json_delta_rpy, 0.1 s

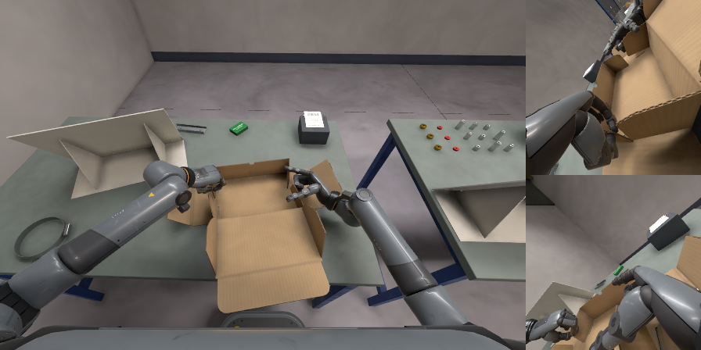R 532 -88 89, 2 100 -8, 100 -2 -2, 72, tips 19 -14 122, 29 105 124, 6 44 75, -13 40 66. L 539 168 47, 21 2 -98, -57 81 -11, 0, tips 12 -35 108, 24 -46 107, 6 -45 62, -14 -42 56. Base. Head 0 52. Camera 121 -1 659, 62 0 -79, 0 -100 0

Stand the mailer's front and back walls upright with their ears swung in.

{"right": {"position": {"x": 6.2, "y": 1.8, "z": -1.8}, "rotation": {"roll": 0.0, "pitch": 0.3, "yaw": 0.0}, "grip": 0.73, "thumb": {"thumb_x": -0.3, "thumb_y": 1.2, "thumb_z": -0.3}}}
